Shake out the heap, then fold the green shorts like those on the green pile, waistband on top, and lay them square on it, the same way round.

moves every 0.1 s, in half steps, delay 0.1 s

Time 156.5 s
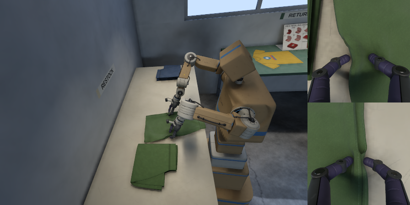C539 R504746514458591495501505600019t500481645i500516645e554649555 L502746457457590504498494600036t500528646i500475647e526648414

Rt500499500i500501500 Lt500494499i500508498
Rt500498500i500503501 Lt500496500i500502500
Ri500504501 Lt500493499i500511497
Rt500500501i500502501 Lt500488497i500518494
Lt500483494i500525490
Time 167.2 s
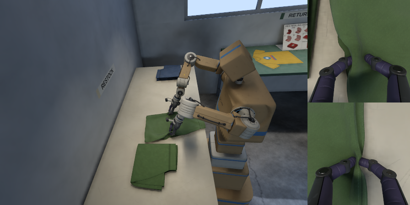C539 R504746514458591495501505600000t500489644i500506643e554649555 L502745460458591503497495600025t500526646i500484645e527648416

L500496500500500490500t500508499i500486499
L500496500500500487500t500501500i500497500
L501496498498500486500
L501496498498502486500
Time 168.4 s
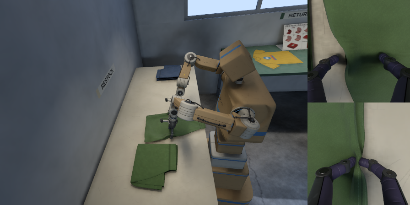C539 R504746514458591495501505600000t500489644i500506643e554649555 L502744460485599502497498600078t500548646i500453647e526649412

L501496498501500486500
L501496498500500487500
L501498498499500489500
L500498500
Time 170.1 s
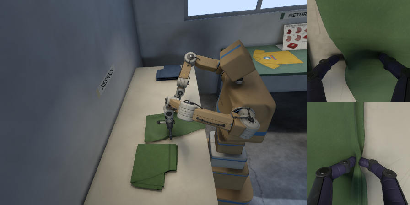C539 R504746514458591495501505600000t500489644i500506643e554649555 L501747460499600501498499600078t500547646i500453647e526652415

L502506497498500499500
Lt500501500
hold
Lt500501500
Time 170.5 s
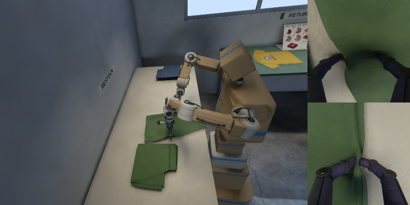C539 R504746514458591495501505600000t500489644i500506643e554649555 L501747460500600502498498600077t500547646i500453646e526653414

Li500501500
Lt500495500i500508500
Lt500488500i500518499
Lt500478497i500532494
Lt500472495i500535491
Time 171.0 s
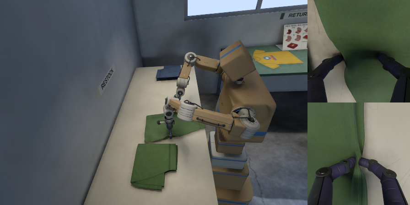C539 R504746514458591495501506600000t500489644i500506643e554649555 L501747460500600502498498600063t500544646i500464646e526653415

Lt500500501i500489501
hold
Lt500512502i500476505
Lt500510501i500488501
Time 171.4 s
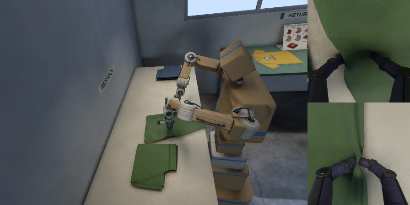C539 R504746514458591495501506600000t500489644i500506643e554649555 L501747460500600502498498600054t500537646i500467646e526653414

hold
Lt500507501i500496500
hold
Lt500502500i500500501
Lt500494500i500510500
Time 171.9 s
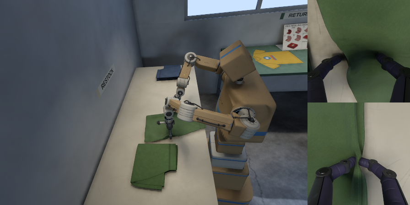C539 R504746514458591495501505600000t500489644i500506643e554649555 L501747459500600502498498600068t500543646i500458646e526653414

Lt500484498i500524496
Lt500474495i500537490
Lt500499501i500496501
Li500483504
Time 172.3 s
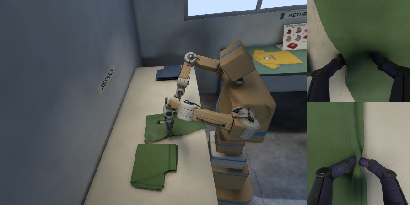C539 R504746514458591495501506600000t500488644i500506643e554649555 L501747460500600502498498600029t500530644i500484642e526653415

Lt500509502
Lt500508501i500488501
L504506498t500508501i500490501
Li500490501
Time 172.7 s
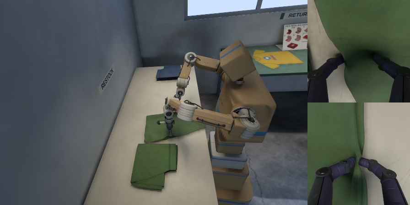C539 R504746514458591495501506600000t500489644i500506643e554649555 L501747460500600502498498600052t500535645i500467646e526653415

Lt500507502
Li500498500
Lt500503501i500499500
Lt500493499i500513498
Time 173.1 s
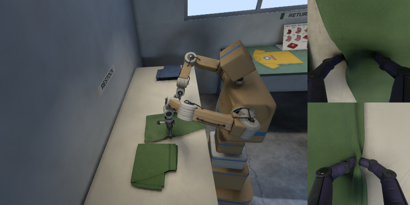C539 R504746514458591495501505600000t500489644i500506643e554649555 L501746459500600502498498600062t500538646i500460647e526652414

Lt500480496i500530493
Lt500496500i500505500
Lt500501501
Lt500504501
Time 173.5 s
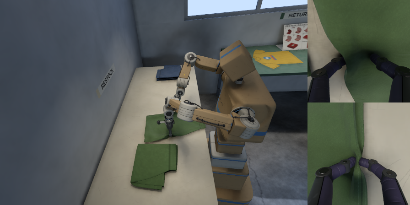C539 R504746514458591495501506600000t500488644i500506643e554649555 L501747460500600502498498600039t500531645i500475645e526653415

Lt500503501i500493501
Li500494501
Lt500501501i500499501
Lt500497500i500506500
Lt500492499i500513498
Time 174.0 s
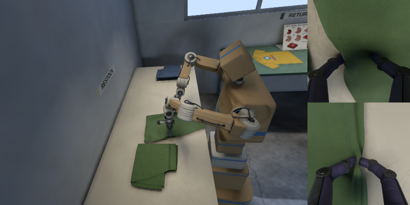C539 R504746514458591495501506600000t500489644i500506643e554649555 L501747460500600502498498600046t500533645i500470646e526653415

Lt500489498i500516496
Lt500488498i500514496
Lt500490499i500506499
Lt500492499i500500501
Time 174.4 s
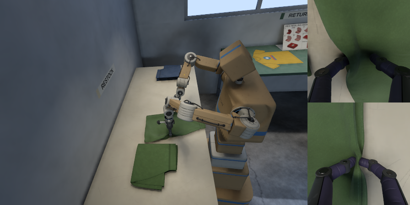C539 R504746514458591495501506600000t500488644i500506643e554649555 L501747460500600502498498600026t500528645i500486643e526653415

Lt500495500i500496502
Lt500496500i500493502
Lt500497501i500491503
Lt500500501i500497502
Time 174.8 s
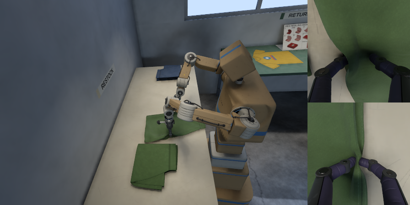C539 R504746514458591495501506600000t500488644i500506643e554649555 L501747460500600502498498600031t500529645i500481645e526653415

Lt500492498i500512497
Lt500482494i500525490
Lt500476491i500530485
Lt500482495i500517493
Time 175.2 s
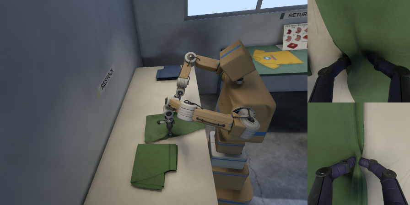C539 R504746514458591495501506600000t500488644i500505643e554649555 L501747460500600502498498600010t500522644i500496640e526653415

Lt500493499i500502501
Lt500496501i500498504
Lt500498501i500496504
Lt500499501i500495504
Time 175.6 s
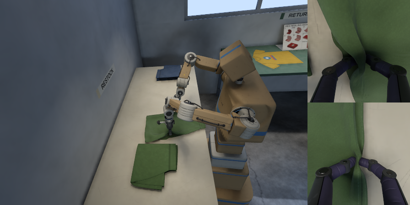C539 R504746514458591495501506600000t500488644i500506643e554649555 L501747460500600502498498600003t500517644i500498641e526653415

hold
Lt500500501i500496502
hold
Lt500501501i500497501
hold
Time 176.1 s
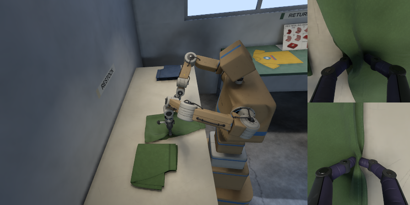C539 R504746514458591495501506600000t500488644i500506643e554649555 L501747460500600502498498600009t500518644i500492645e526653415

Li500498501
L504502495t500504502i500494502
L502496494t500513502i500482502
L502492494497500500500t500522501i500470501
L502492497t500521500i500471500
Lt500518499
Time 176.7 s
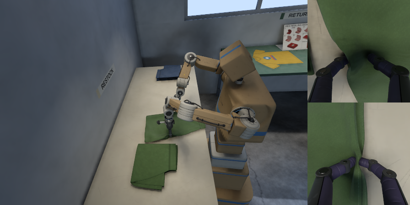C539 R504746514458591495501505600000t500489644i500506643e554649555 L501746459500600501498499600036t500529646i500476647e526652415

L503494500t500510500
L504496498t500504500
hold
Lt500499500
